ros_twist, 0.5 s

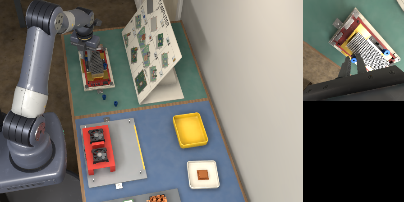R 308 425 878, 0 0 -100, 86 -50 0, 18. Base. Camera 236 -845 2269, 17 57 -80, 98 -21 6

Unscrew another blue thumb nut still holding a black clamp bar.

twist: {linear: {x: -0.011, y: -0.001, z: 0.001}, angular: {x: 0.01, y: 0.00, z: 2.25}}
gripper: {position: 0.010}
cmd_vel: {linear: {x: 0.000, y: 0.000}, angular: {z: 0.000}}
